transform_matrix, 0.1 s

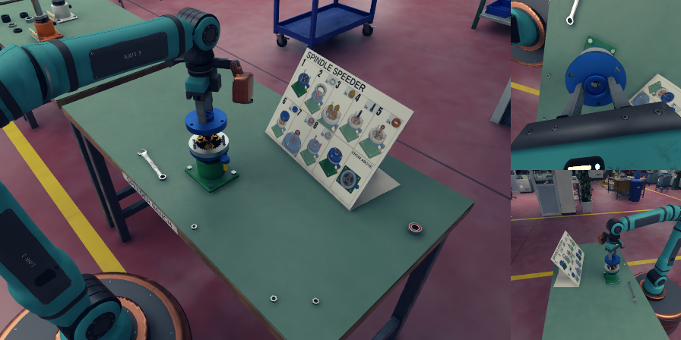R 515 114 213, 0 0 -100, 74 67 0, 43. Camera 118 -678 789, 43 61 -66, 82 -58 -1
matrix: -0.669 0.743 -0.003 0.515 0.743 0.669 -0.004 0.114 -0.002 -0.005 -1.000 0.213; gripper: 0.043

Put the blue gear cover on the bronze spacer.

matrix: -0.669 0.743 -0.003 0.515 0.743 0.669 -0.005 0.114 -0.002 -0.005 -1.000 0.201; gripper: 0.033
